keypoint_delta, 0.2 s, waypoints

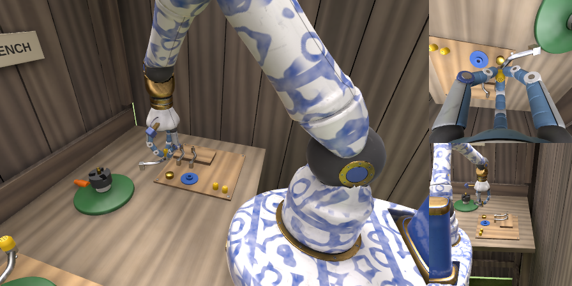R -136 387 577, -1 100 0, -79 -1 61, 12, tips 0 -14 146, 12 6 146, -13 8 146. Base. Camera 506, 2 52 85, 100 -3 0

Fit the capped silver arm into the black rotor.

R475491471484500503512501496t500507497i491495495m509495495 B500500500
